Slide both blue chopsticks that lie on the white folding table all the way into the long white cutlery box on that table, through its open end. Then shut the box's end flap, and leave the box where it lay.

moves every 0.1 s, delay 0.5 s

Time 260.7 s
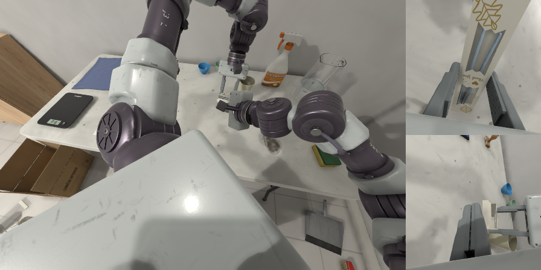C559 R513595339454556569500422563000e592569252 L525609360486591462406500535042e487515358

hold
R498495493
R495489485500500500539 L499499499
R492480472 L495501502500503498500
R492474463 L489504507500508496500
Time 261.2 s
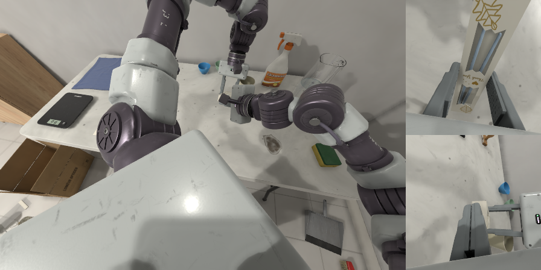C559 R515594343454556569500422563000e591568253 L525609360486591462406500535042e487515358

R494473458 L480509515501517493500
R498476460e513475491 L473512522502525490500
R500483469500500500500e512479491 L469514526502531488500
R500489480e507487494 L469514526502533487500
R500494489 L469513526503534486500
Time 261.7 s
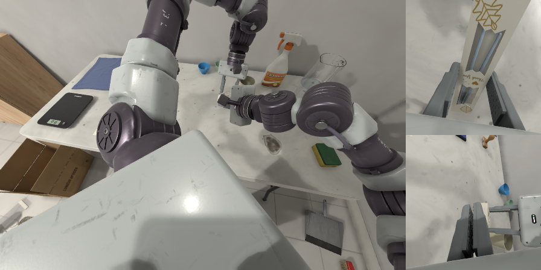C559 R513592340454556569500422563004e592566252 L525609360486591462406500535042e486515358

L470512524503533486500
L470510522503534486500
L472509520503534487500
L473507518503534487500
L472507516504534487500
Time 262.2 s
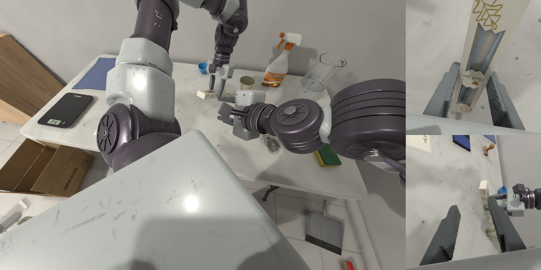C559 R512580322454555569500422562045e598555249 L512616372487594469433515573042e478516360

L473506514504533486500
L473506512505533486500
L475506510506533486500
L478508507507531486500
L486511503506524489500
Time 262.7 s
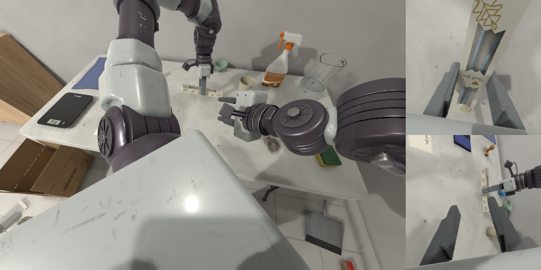C559 R512580321454556569500422563045e598554248 L497622384496598479491521597042e464516359

L493514500505516493500e490508499
L497516500503509497500
L498516499
L499515499500500500500
L499512499
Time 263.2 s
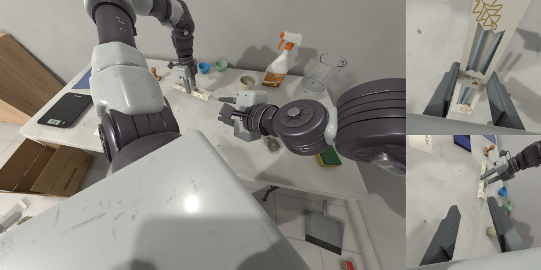C559 R512580321454556569500422563045e599554248 L484626391511598486550507586042e447519356

L499506498
L500501498
hold
hold
hold
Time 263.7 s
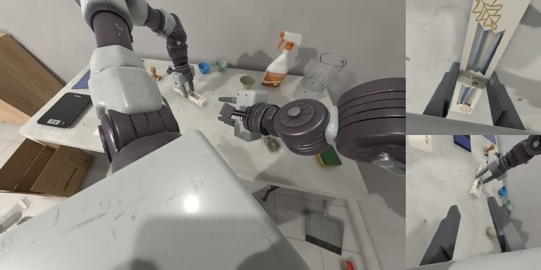C559 R512580321454556569500422563045e599554248 L482634391515598487563500578042e444524357

L499498499500500500515
hold
hold
L500499498
hold
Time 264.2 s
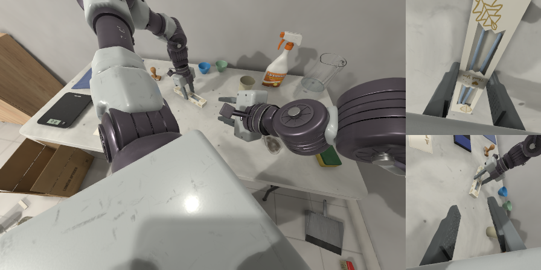C559 R512580321454556569500422563045e599554248 L482636391515598487563500578042e444525358

hold
L499495499
L498488499
L498476500
L497463500
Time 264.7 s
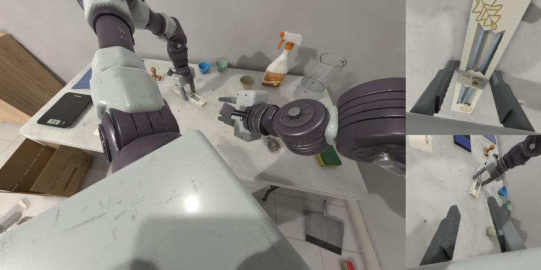C559 R512580321454556569500422563045e599554248 L483636391515598487563500578057e444525358

L497456501
L496455501
L497464500
L497474500
L499486500
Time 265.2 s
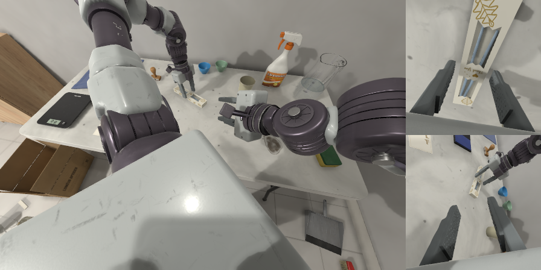C559 R512580321454556569500422563045e599554248 L482630392516598487563500578057e443523356

L499494499
hold
hold
hold
hold
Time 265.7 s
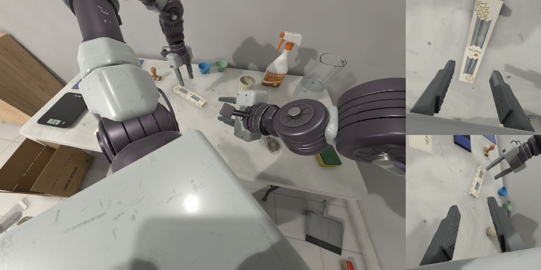C559 R512580321454556569500422563045e599554248 L481613393515598488563500578057e442511351

hold
hold
hold
L500498499
hold
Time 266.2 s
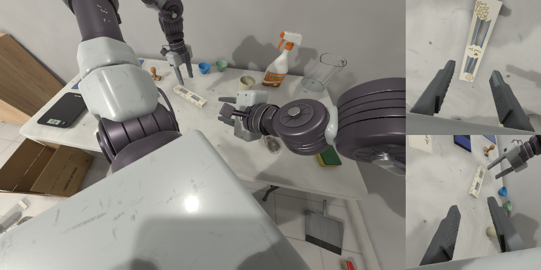C559 R512580321454556569500422563045e599554248 L481612393515598487563500578057e443510351

hold
hold
hold
hold
hold
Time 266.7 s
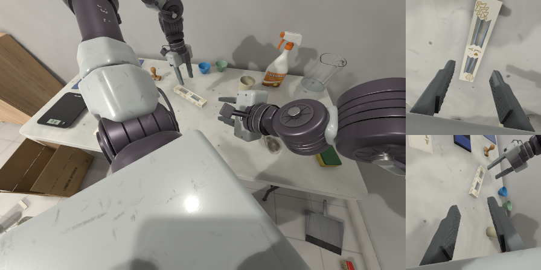C559 R512580321454556569500422563045e599554248 L481612393515598487563500578057e443510351

done
